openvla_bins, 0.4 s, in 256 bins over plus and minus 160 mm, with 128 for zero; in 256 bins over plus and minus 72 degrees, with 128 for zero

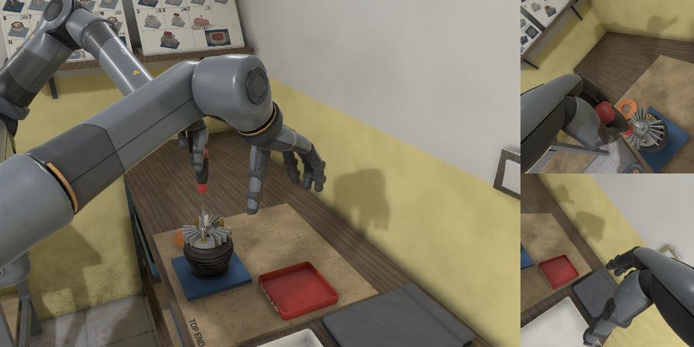R 29 29 681, 1 90 44, 68 -33 66, 96, tips 17 -13 122, 29 106 123, 6 107 125, -18 107 121. L -137 -25 957, 1 90 43, 16 42 -89, 24, tips 16 -26 123, 26 -70 125, 6 -64 124, -14 -43 57. Base. Camera 738, -2 -90 -43

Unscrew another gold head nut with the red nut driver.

128 128 128 128 128 128 255 128 128 128 128 128 128 128 128 128 128 128 128 129 128 128 129 194 159 78 127 136 130 128 121 129 128 123 129 128 129 128 128 128 128
